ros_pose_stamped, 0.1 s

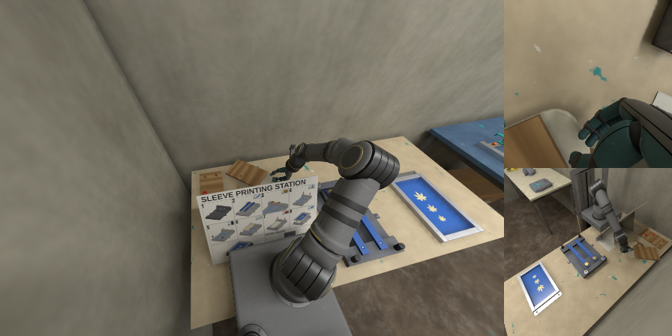R 474 -70 76, 35 79 -50, -31 -40 -86, 17, tips 13 25 103, 18 54 105, 3 55 105. Base. Camera 15 141 737, 62 -14 -77, -22 -98 0
pose: {position: {x: 0.4740, y: -0.0699, z: 0.0760}, orientation: {x: -0.835, y: 0.231, z: -0.072, w: 0.494}}
gripper: {position: 0.0168}
thumb: {thumb_x: 0.0132, thumb_y: 0.0252, thumb_z: 0.1033}
index: {index_x: 0.0176, index_y: 0.0541, index_z: 0.1046}
middle: {middle_x: 0.0035, middle_y: 0.0552, middle_z: 0.1048}
base: {forward: 0.0000, left: 0.0000, turn_left: 0.000}

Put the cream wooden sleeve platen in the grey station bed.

pose: {position: {x: 0.4697, y: -0.0676, z: 0.0716}, orientation: {x: -0.851, y: 0.259, z: -0.079, w: 0.450}}
gripper: {position: 0.0215}
thumb: {thumb_x: 0.0130, thumb_y: 0.0215, thumb_z: 0.1039}
index: {index_x: 0.0176, index_y: 0.0562, index_z: 0.1050}
middle: {middle_x: 0.0035, middle_y: 0.0560, middle_z: 0.1051}
